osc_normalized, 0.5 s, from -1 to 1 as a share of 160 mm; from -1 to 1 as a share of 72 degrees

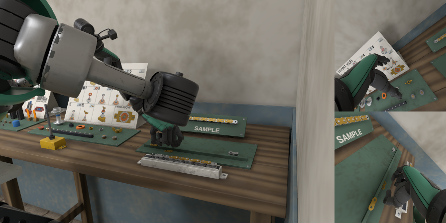R 480 -245 25, 0 0 -100, 2 -100 0, 18, tips 17 23 106, 17 70 108, 6 43 74, -10 40 66, -21 39 60. L 590 25 222, 0 0 -100, -100 0 0, 96, tips 15 12 123, 21 -106 124, 4 -106 125, -13 -107 122, -28 -104 102. Base. Camera -210 -598 370, 86 43 -28, 43 -90 -6

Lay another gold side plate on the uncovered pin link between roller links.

[0.005, 0.001, -0.006, 0.001, 0.004, -0.007, 0.61, 0.000, 0.000, 0.000, 0.000, 0.000, 0.000, 0.000, 0.000, 0.000, 0.000, 0.000, 0.000, 0.000, 0.000, 0.000, 0.000, 0.000, 0.000, 0.000, 0.000, 0.000, -1.00, 0.000, 0.000, 0.000, 0.000, 0.000, 0.000, 0.000, 0.000, 0.000, 0.000, 0.000, 0.000, 0.000, 0.000, 0.000, 0.000, 0.000, 0.000]
